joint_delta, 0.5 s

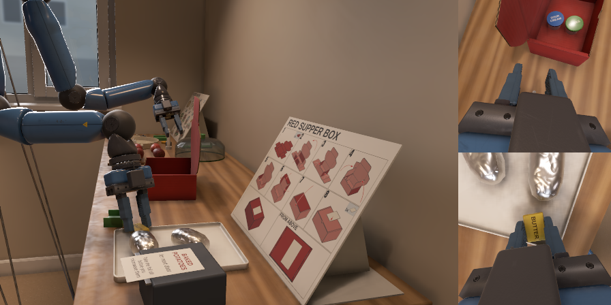R joints 16 -2 96 -15 -77 43, 455 -379 35, 21 -32 -93, -85 -53 -1, 31. L joints 22 11 93 46 -98 -95, 537 224 156, 28 -65 -70, -96 -20 -20, 40. Torso joints 818. Base. Camera 527 -1199 359, 15 97 -19, 99 -14 4

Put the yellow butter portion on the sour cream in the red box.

R358466685502351461497 L499501499500500500500 B500500500
